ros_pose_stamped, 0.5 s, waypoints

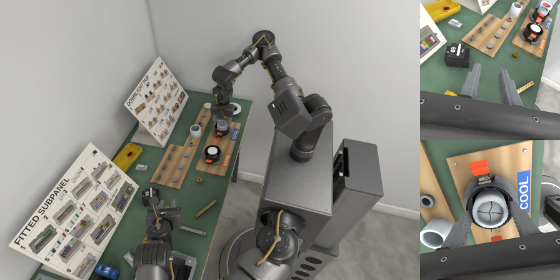R 395 -403 64, 0 0 -100, -100 -6 0, 64. L 450 145 160, 30 -78 -54, -93 -36 0, 30. Base. Camera 148 536 1024, 21 -63 -75, -95 -30 -2
right_pose: {position: {x: 0.3955, y: -0.4028, z: 0.0639}, orientation: {x: 0.728, y: -0.685, z: 0.000, w: 0.002}}
right_gripper: {position: 0.0636}
left_pose: {position: {x: 0.4496, y: 0.1455, z: 0.1599}, orientation: {x: 0.725, y: -0.497, z: 0.394, w: 0.270}}
left_gripper: {position: 0.0299}
base: {forward: 0.0000, left: 0.0000, turn_left: 0.000}

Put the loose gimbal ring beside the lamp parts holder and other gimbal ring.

right_pose: {position: {x: 0.3952, y: -0.4020, z: 0.0638}, orientation: {x: 0.242, y: -0.970, z: 0.001, w: 0.000}}
left_pose: {position: {x: 0.4496, y: 0.1457, z: 0.1601}, orientation: {x: 0.725, y: -0.497, z: 0.394, w: 0.269}}
base: {forward: 0.0001, left: 0.0000, turn_left: 0.000}
